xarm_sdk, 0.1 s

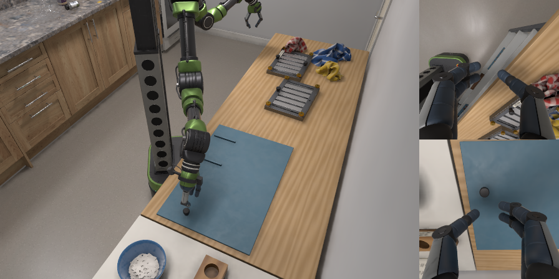R 51 -863 966, 0 0 -100, 46 89 0, 33, tips 0 -26 145, 12 24 146, -12 24 146. L 540 472 1000, 0 0 -100, 100 -4 0, 30, tips 0 24 145, 12 -23 146, -12 -23 147. Base. Camera 53 -1537 1904, 7 72 -69, 100 -10 0
right.set_servo_cartesian([50.8, -863.2, 966.5, 179.9, 0.2, 152.9])
right.set_gripper_position(221)
right.move_thumb(0.0, -25.7, 145.3)
right.move_index(11.5, 24.2, 146.3)
right.move_middle(-11.5, 24.2, 146.3)
left.set_servo_cartesian([539.6, 471.9, 1000.1, 179.9, 0.1, 87.7])
left.set_gripper_position(200)
left.move_thumb(0.0, 24.0, 145.4)
left.move_index(11.5, -22.7, 146.5)
left.move_middle(-11.5, -23.0, 146.6)
base.move(0.0, 0.0, 0.0)

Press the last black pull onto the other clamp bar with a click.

right.set_servo_cartesian([51.6, -862.8, 967.1, 180.0, 0.2, 152.9])
right.set_gripper_position(223)
right.move_thumb(0.0, -25.2, 145.2)
right.move_index(11.5, 23.5, 146.2)
right.move_middle(-11.5, 24.5, 146.4)
left.set_servo_cartesian([539.7, 472.7, 999.6, 179.9, 0.2, 87.7])
left.set_gripper_position(201)
left.move_thumb(0.0, 23.4, 145.4)
left.move_index(11.5, -22.3, 146.4)
left.move_middle(-11.5, -23.1, 146.5)
base.move(-3.2, -5.6, -1.6)
